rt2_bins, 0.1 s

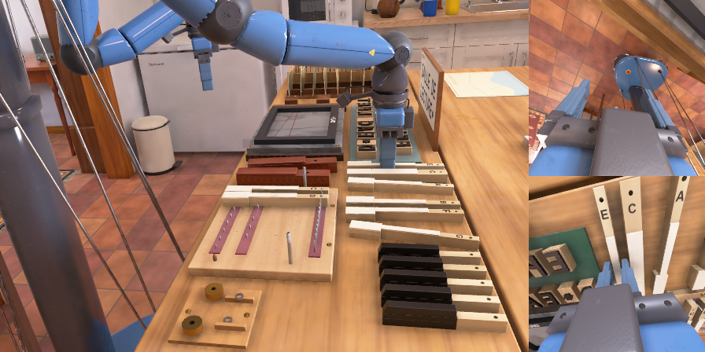R 629 -162 903, 0 0 -100, -35 -94 0, 19. L 300 300 1010, 0 0 -100, 0 -100 0, 94. Base. Camera 267 -950 1294, 12 89 -43, 98 -17 -9

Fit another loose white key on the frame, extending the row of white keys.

0 128 128 128 128 128 128 232 128 128 128 128 128 128 0 128 128 128
